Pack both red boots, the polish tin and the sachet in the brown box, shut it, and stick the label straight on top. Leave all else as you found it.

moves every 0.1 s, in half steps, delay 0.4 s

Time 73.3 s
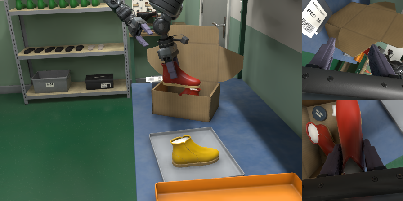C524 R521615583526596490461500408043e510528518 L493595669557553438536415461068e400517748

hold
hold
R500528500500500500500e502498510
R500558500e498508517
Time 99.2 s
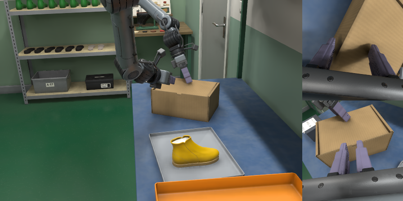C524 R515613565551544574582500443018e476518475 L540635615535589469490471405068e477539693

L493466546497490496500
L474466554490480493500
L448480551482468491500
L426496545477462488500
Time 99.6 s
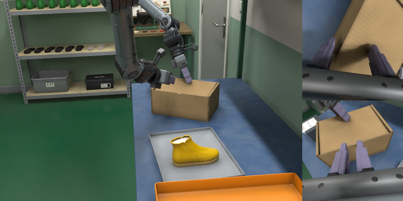C524 R515613564551544574582500443018e476518475 L540635616535588469490470405068e477539693

L426502542476460485500
L427506540478460486500
L427506540477460488500
L423504543476460490500
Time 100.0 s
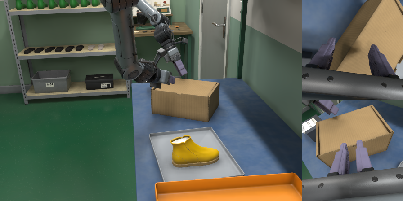C524 R515613565551544574582500443018e476518475 L532629627546583468506462408068e468539709

L424504545478460490500e430518526
L426504545479460493500
L429502544477458492500
L430502542477458492500
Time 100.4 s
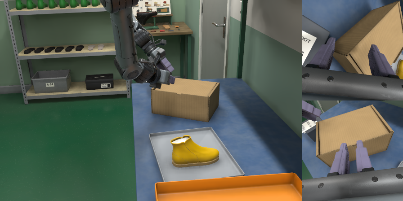C524 R515613565551544574582500443018e476518475 L516630636562573471528445421068e450544722

L432504543476460494500
L435502540474460493500
L439504538475462491500
L445504532473464490500
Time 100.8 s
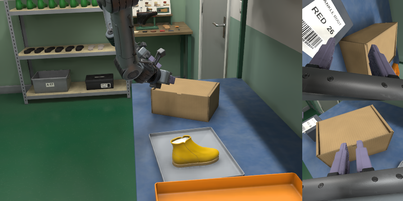C524 R515613565551544574582500443018e475518475 L499630646573565481546432443068e434548727

L453502529472464492500
L462500525476470494500
L473502517480478494500e481508492
L485502510488488496500
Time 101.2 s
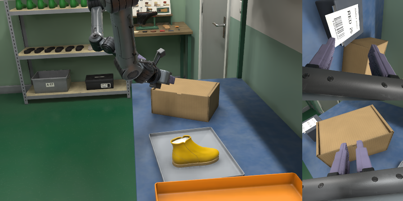C524 R514613565551544574582500443018e476518475 L485631655580559491555421473068e421553726

hold
hold
hold
L515524497500500496464
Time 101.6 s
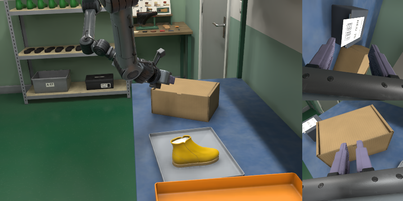C524 R514613565551544574582500443018e476518475 L478631660584554498554416498068e413556724

L531548496499500488500
L539550496499500488500
L537538499500500491500
L533526502501500494500
L530518500500500496500
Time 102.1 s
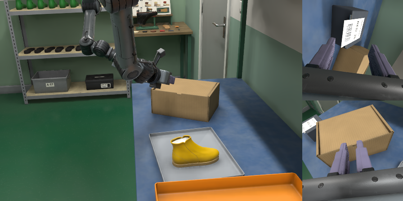C524 R514613565551544574582500443018e476518475 L479633660585553498553415499068e413557723

L519508499
hold
hold
hold
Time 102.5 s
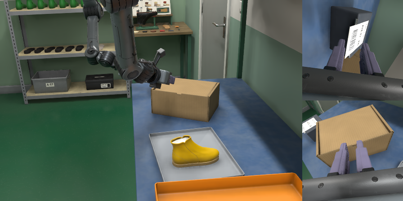C524 R515613565551544574582500443018e476518475 L487642659589546498546411499032e416562716

L500500500500500500468
hold
hold
hold
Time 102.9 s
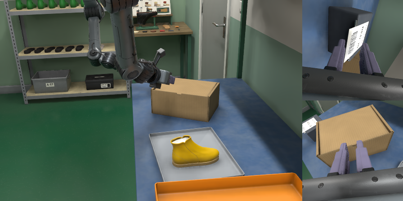C524 R514613565551544574582500443018e476518475 L489643659589545498545411499032e417563715

hold
hold
hold
hold
L494486499
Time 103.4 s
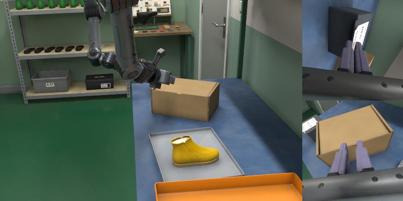C524 R514613565551544574582500443018e476518475 L489642659589545498545411499002e417563715

L489460499e502480526
L481434497e499472536
L485418494e483474536
L502420474500506500500e481484524
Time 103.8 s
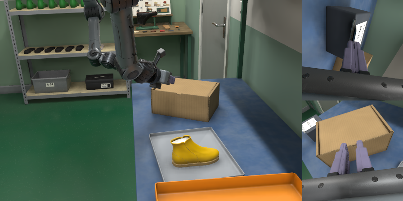C524 R515613565551544574582500443018e476518475 L490642659590543498543410499000e417563714

L522428450500510500500
L542440434500514500500
L554452424500516500500
L557462424500516500500
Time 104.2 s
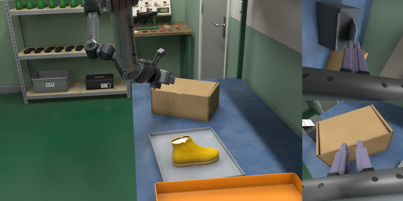C524 R515613565551544574582500443018e476518475 L487629659589545498545411499000e416558721

L556466421500516500500e552510475
L558474420500518500500e558508472
L561482419500518500500e559506470
L563492420499516502500
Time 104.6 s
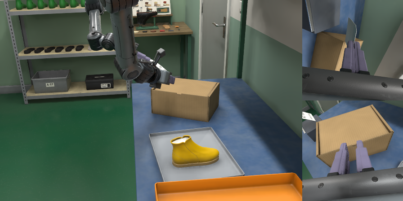C524 R515613565551544574582500443018e476518475 L495615645588546489545411494000e419558721

L564500418499516502500
L564504418499518502500
L561506424502518501500
L552508437502514501500
